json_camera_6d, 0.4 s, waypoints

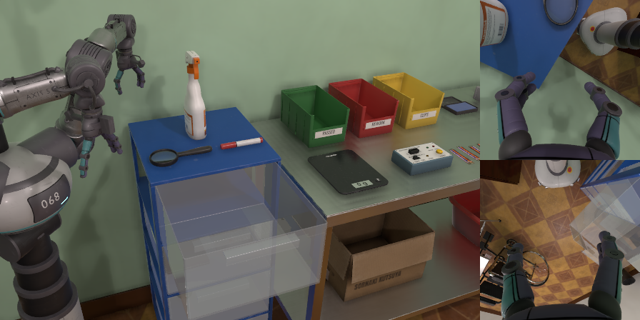R -270 0 880, 0 86 51, 41 -47 78, 83, tips 0 -50 96, 8 49 97, -8 49 97. L -309 -205 1281, 0 84 54, -67 40 -62, 57, tips 0 35 96, 8 -33 97, -8 -33 97. Camera 1564, 0 -86 -51
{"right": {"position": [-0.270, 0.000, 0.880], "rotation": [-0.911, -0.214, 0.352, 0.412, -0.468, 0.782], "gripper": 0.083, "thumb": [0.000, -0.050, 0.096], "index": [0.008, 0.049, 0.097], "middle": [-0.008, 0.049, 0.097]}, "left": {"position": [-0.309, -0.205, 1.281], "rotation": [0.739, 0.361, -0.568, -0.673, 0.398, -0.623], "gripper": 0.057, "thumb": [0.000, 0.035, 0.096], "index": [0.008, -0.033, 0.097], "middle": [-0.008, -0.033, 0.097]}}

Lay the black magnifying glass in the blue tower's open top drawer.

{"right": {"position": [-0.270, 0.000, 0.880], "rotation": [-0.911, -0.214, 0.352, 0.412, -0.468, 0.782], "gripper": 0.083, "thumb": [0.000, -0.050, 0.096], "index": [0.008, 0.049, 0.097], "middle": [-0.008, 0.049, 0.097]}, "left": {"position": [-0.273, -0.183, 1.282], "rotation": [0.428, 0.498, -0.754, -0.903, 0.253, -0.346], "gripper": 0.039, "thumb": [0.000, 0.025, 0.096], "index": [0.008, -0.023, 0.097], "middle": [-0.008, -0.023, 0.097]}}
